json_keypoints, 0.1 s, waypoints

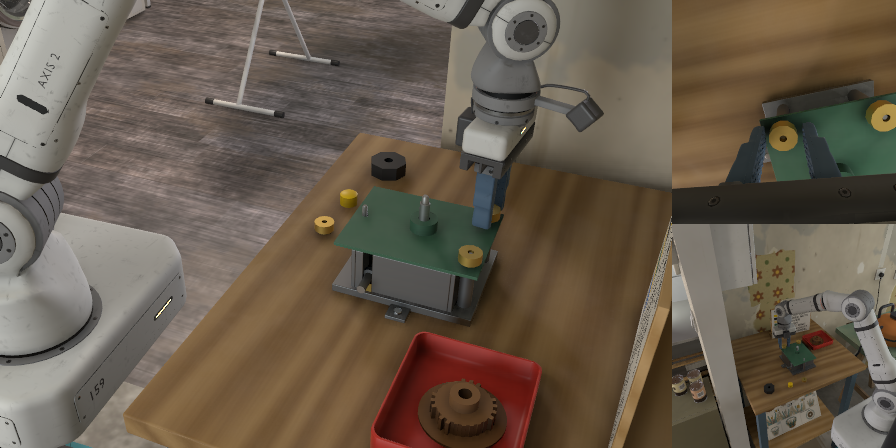R 577 204 945, 0 0 -100, -19 -98 0, 34. Base. Camera 641 -534 1412, -27 78 -56, 95 33 0
{"arm": {"points": [577.0, 204.2, 1064.8, 582.0, 230.3, 944.7, 571.9, 177.2, 944.9]}, "base": [0.0, 0.0, 0.000]}

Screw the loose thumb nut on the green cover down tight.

{"arm": {"points": [578.0, 204.5, 1064.1, 582.4, 230.7, 944.0, 573.5, 177.4, 944.2]}, "base": [-0.2, 0.0, 0.000]}
